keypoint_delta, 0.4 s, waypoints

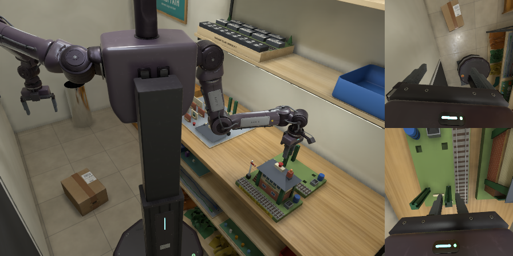R 505 840 964, 1 100 -1, -81 0 -59, 30. L -690 733 1091, 0 100 0, 95 0 31, 110. Base. Camera 941, 3 59 81, 100 -5 0

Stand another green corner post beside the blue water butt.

R491461516510498500510501500 L500500500500500500500500500 B500500500
